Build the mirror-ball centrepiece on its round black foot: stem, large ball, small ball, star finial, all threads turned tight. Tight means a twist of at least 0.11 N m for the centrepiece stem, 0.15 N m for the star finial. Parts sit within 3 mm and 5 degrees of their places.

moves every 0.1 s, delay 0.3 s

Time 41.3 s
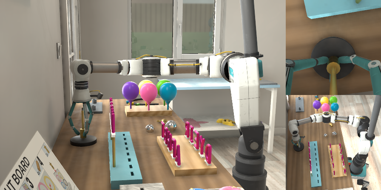C511 R434607615500600500456500410028t500480698i517510700m481510699e513538658

R500498498500423500500t500498500m500501500
R500499498500423500500t500498501i502501501
R501499498500423500500t500498501
R501499498500422500500m499501500
R501499498500422501500t500499500
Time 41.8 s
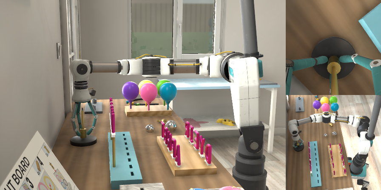C511 R434607615500600500557500418032t500478699i519511699m480511699e513537657

R501499498500423501500
R501499498500423500500
R502498498500423500500
R502498498500429500500
R502498499500441500500
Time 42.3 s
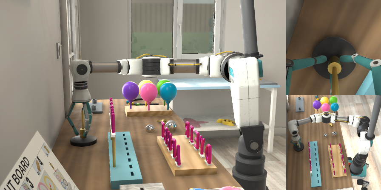C511 R434607614500600500599500512035t500476699i520512700m479512699e513537657

R501499499500459500500
R501499499500477500500
hold
hold
hold
